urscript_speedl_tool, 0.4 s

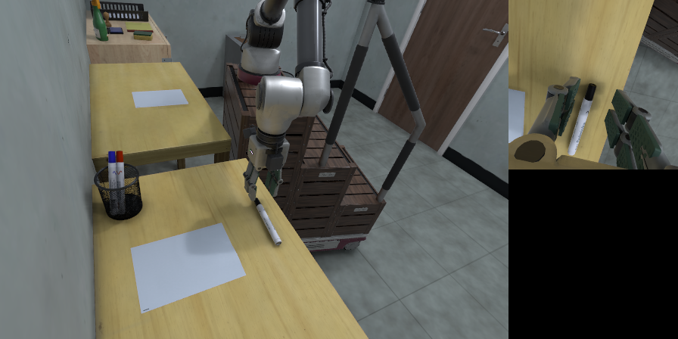R 76 475 529, 0 100 0, 93 0 37, 47. Camera 1287, 8 62 78, 99 -12 0

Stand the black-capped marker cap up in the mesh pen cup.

speedl(in_tool([-0.001, -0.004, 0.022, 0.00, 0.00, 0.00]), a=5)
rq_move(149)
